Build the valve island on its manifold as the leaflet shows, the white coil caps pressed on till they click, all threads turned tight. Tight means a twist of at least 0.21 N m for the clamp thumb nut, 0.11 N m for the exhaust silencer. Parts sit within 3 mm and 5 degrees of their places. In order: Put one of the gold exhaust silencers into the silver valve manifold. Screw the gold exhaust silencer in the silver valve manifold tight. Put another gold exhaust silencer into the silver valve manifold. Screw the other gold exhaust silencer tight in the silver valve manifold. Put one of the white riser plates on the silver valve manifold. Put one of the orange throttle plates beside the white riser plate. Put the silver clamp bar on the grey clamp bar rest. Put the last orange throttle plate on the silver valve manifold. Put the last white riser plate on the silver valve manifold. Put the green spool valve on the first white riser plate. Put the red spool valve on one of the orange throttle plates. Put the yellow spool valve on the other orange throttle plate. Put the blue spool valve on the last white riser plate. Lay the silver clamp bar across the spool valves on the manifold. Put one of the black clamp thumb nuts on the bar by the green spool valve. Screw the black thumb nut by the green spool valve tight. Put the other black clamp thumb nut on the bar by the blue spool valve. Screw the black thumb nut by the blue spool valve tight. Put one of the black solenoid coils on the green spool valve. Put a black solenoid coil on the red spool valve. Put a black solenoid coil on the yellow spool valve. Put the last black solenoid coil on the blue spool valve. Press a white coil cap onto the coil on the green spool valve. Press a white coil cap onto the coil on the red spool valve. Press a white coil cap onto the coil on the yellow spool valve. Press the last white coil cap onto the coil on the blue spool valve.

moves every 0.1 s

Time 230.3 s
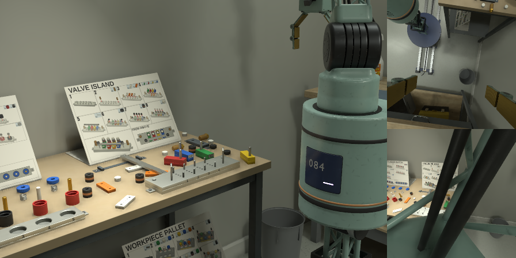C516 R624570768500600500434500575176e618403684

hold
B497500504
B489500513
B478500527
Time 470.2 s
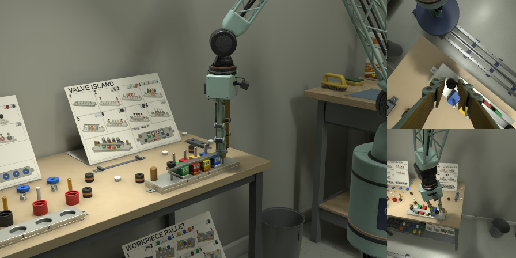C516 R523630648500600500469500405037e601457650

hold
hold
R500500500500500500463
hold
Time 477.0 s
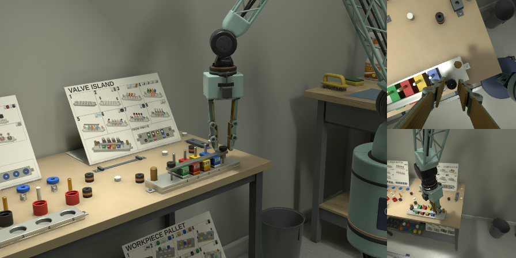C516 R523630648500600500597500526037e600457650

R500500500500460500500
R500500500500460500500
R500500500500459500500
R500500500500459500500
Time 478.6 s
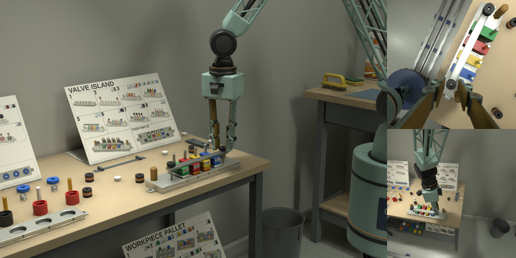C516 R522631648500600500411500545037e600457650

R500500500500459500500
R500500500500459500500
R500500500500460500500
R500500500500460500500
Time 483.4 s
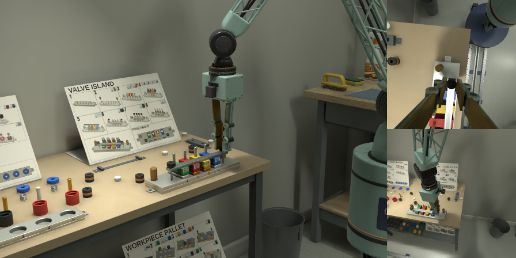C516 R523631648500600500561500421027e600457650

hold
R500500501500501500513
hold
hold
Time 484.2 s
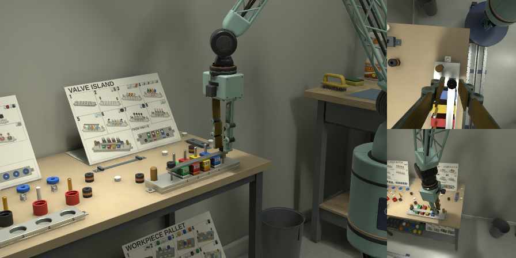C516 R522629648499600500560500420040e601457651

R492480492500491500500
R485482487500480499500
R479489482501470499500
R476496479500463500500
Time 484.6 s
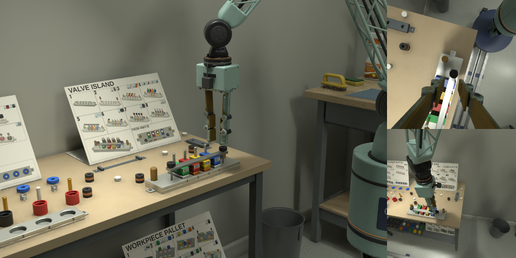C516 R517622643500600500579500438040e602456648

R473500476500459500500
R471501476500459500500
R470501474499459500500
R471501476499459500500
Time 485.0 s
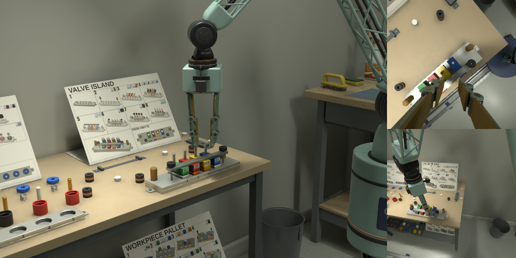C516 R507622634501600501599499486040e594461643

R471500476499459501500
R471501475499459501500
R471500475499459501500
R471501475499459501500
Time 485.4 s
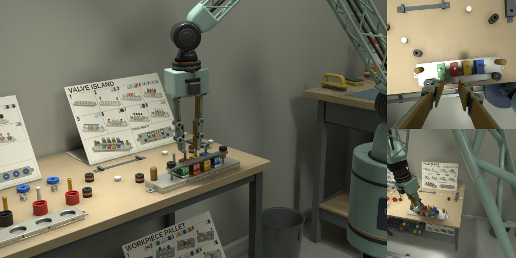C516 R493622622501600501585498552040e585467637

R474501478499459501500
R477503481499461501500
R481511484499471501500
R483520486499482502500
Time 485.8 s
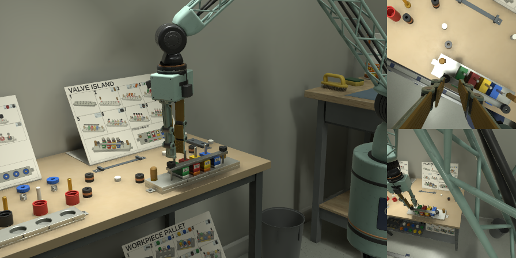C516 R483624614501600501546498589040e577473633

R489522491499492502500
R496515496
R501507500499500501500
R501503500
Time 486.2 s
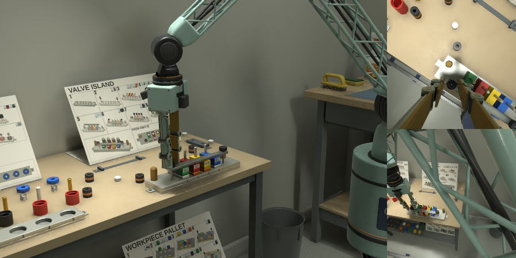C516 R480630612501600501539499592040e573476631

hold
hold
R500500500500500500460
hold
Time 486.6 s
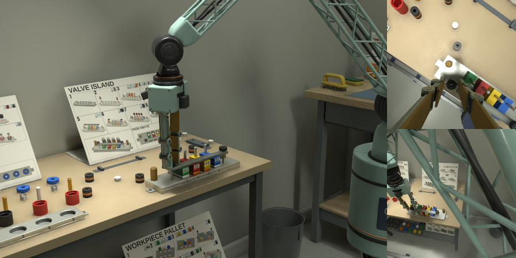C516 R480631612500600500539500592040e573476631

hold
hold
hold
hold
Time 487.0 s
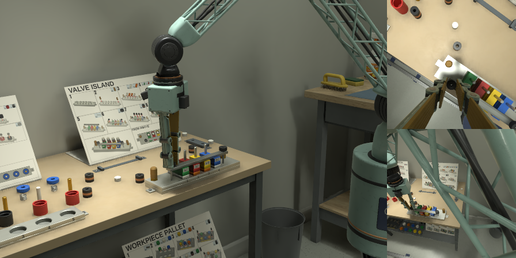C516 R480631612500600500539499592026e573476631

R500500500500508500500
R500500500500524500500
R500500500500537501500
R500500500500542501500
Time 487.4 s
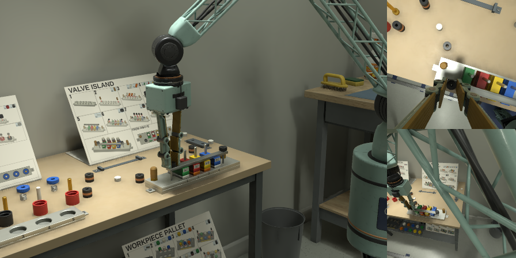C516 R480631612500600501570500572027e573476631

R500500500500542500500
R500500500500541500500
R500500500500541500500
R500500499499540501500
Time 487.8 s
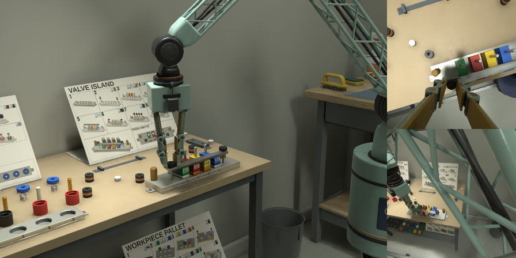C516 R480631612500600501596500527027e573476631

R499500500499527500500
R499500500500511500500
hold
hold
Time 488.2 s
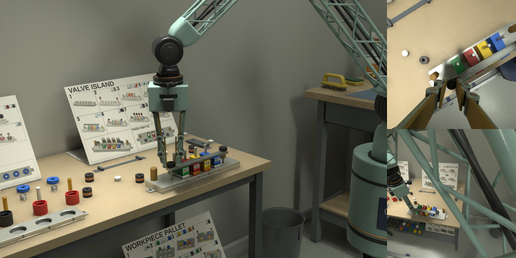C516 R480631612500600501600500503026e573476631

R500500500500500500519
hold
hold
hold
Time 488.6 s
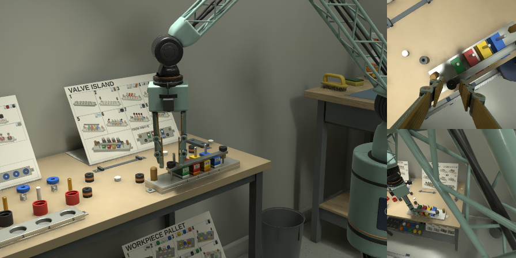C516 R480631612500600501600500503045e573476631

R500499500
R499493500
R497486499
R490482498500494500500
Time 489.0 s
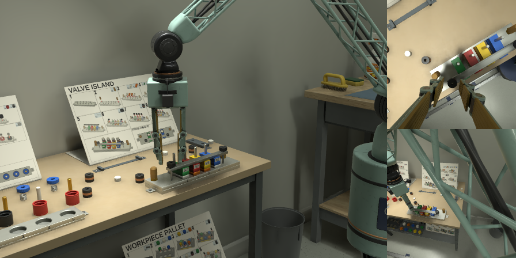C516 R480628612500600500600500503045e574475631

R482484496500486500500
R473493494500476500500
R467502492500467500500
R462509491500463500500
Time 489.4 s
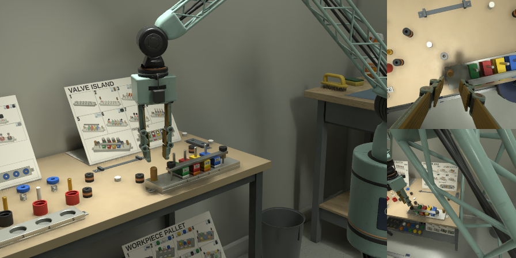C516 R468624609501600501591499541045e569480630

R460509491500462500500
R458509491500462501500
R458510491499462501500
R458510490499462502500
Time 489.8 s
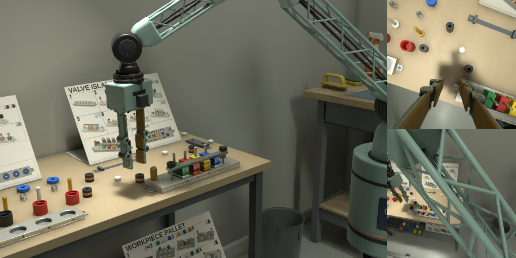C516 R450628605502600500555499584045e556493627

R457510491499462502500
R458509490499463502500
R458510491499463502500
R458510490499463502500
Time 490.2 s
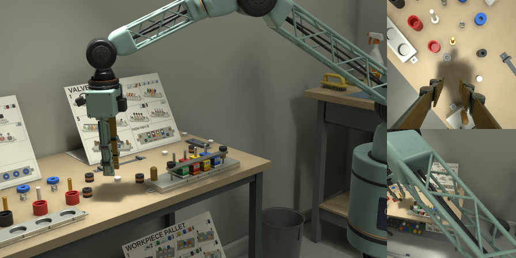C516 R433631601502600500503500600045e543509625

R458510491500463502500
R463511492500466502500
R469511493499471502500
R480511496499483502500
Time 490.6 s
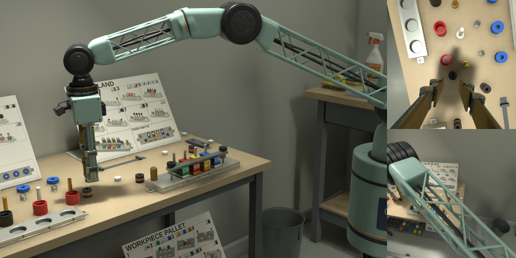C516 R419635598502600500458500591045e532528622

R490511498499494502500
R497507499
R499503500500500502500
hold
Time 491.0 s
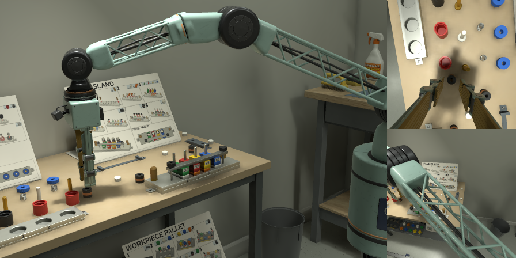C516 R417638597501600500456500590045e531531622

hold
R500503500
R501507500
R500514500
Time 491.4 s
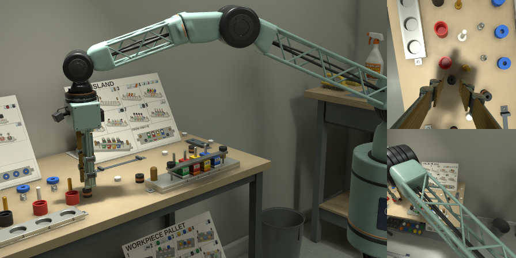C516 R418640597500600500456500590045e531531622

R500517500
R500516500
R500510500
hold
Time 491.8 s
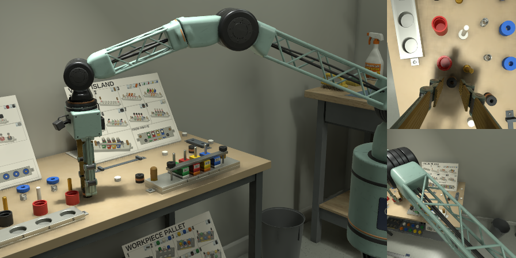C516 R418645597500600500456500590045e530533622

R500501500
hold
hold
R500500500500500500460
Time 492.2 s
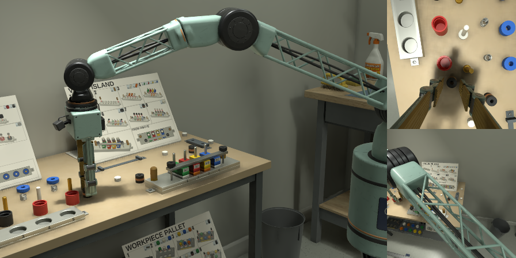C516 R418645597500600500457500590045e530533622

R500500500500500500460
R500500500500500500460
R500500500500500500466
hold
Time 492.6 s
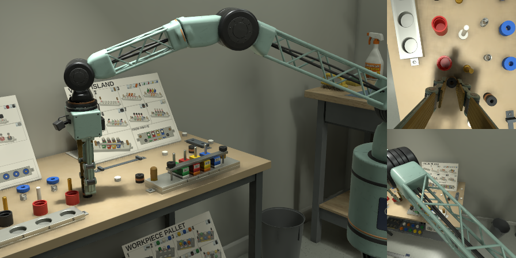C516 R418645597500600500457500590028e530533622

hold
R501499500
R503494502
R509487504
R523482511
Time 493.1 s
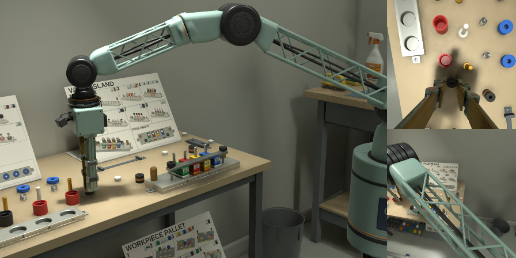C516 R420642599500600500457500590028e532529622

R537480517
R548478521
R552477523
R553476524
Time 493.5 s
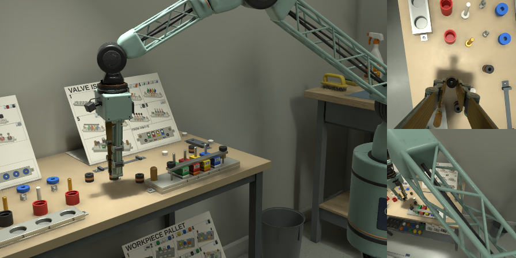C516 R437635606497600499456499590028e546504628

R553476524
R553477524
R552477524
R552477523
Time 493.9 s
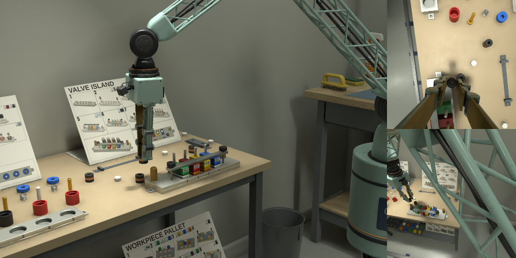C516 R462624618497600499456499590028e564483634

R552478523
R548484522
R542491520
R527500512
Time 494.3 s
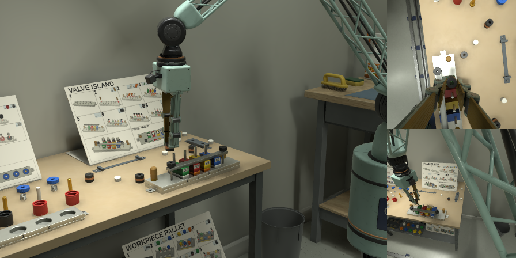C516 R482619626497600499456500590028e580470640

R510506505
R499507501
hold
hold
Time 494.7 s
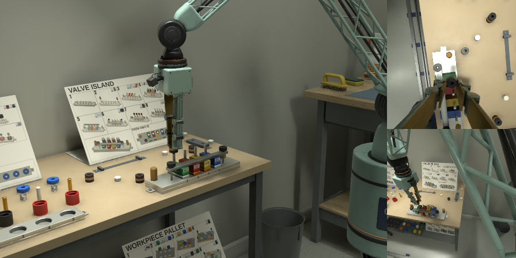C516 R483621627500600500456500590028e580470640

hold
hold
R500501500
R501502500
R501503500
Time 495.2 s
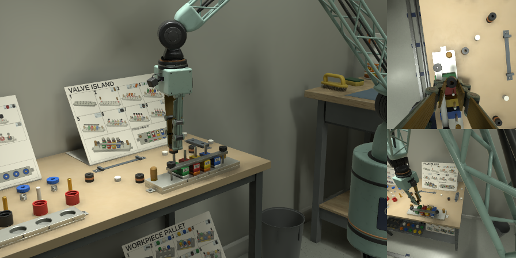C516 R483621627500600500457500590028e580470640

R500504500
R500505500
R500505500
R500505500500500501500
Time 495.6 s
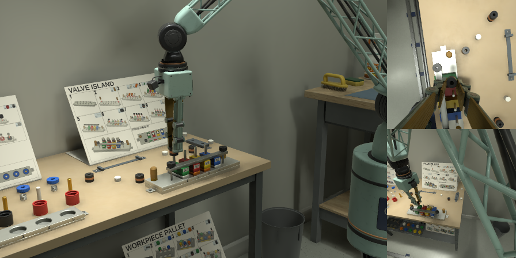C516 R483623627500600500456500590028e579471640

R500505500
R500505500
R500505500
R500505500
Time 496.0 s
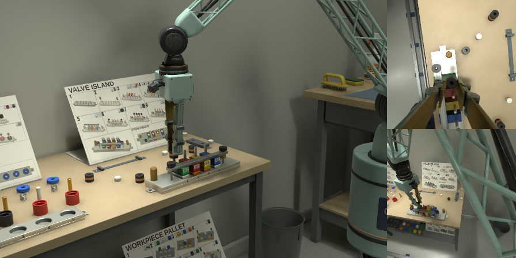C516 R483626627499600500457500590028e578471640

R500505500
R500505500
R500506500
R500506500
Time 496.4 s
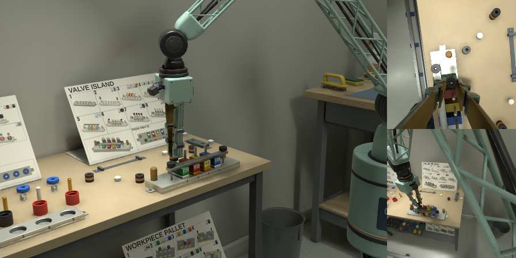C516 R483628627499600500457500590028e577472639

R500505500
R500505500
R500505500
R500504500
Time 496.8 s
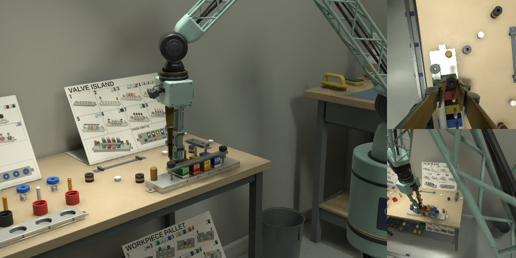C516 R483630627499600500457500590028e576473639

hold
R500501500
hold
hold
R500501500500500500517
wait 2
